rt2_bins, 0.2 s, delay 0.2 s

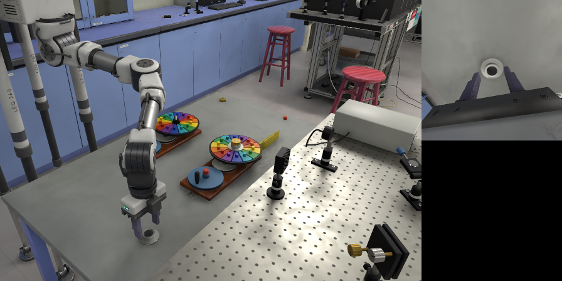R 793 -296 41, 0 1 -100, 18 98 0, 52. Base. Camera 1212 -791 693, -37 77 -52, 89 45 2

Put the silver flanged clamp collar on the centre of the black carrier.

0 128 128 125 128 128 128 134 128 128 128
